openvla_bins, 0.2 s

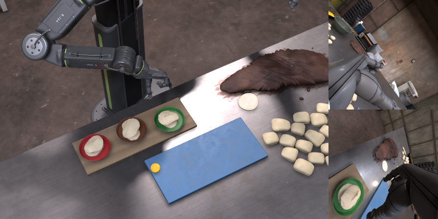R -13 -64 1914, 24 83 51, 85 -43 31, 48, tips 12 -2 105, 13 80 106, 5 37 62, -8 34 55, -18 33 50. L 384 -375 1807, -44 68 -59, -89 -42 19, 81, tips 13 10 103, 18 -89 104, 3 -89 105, -11 -90 102, -24 -88 86. Camera 1693, -1 -57 -82

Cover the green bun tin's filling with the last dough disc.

127 127 126 128 129 128 151 128 128 128 128 128 128 128 128 128 128 128 128 128 128 128 128 128 128 128 128 128 255 128 128 128 128 128 128 128 128 128 128 128 128 128 128 128
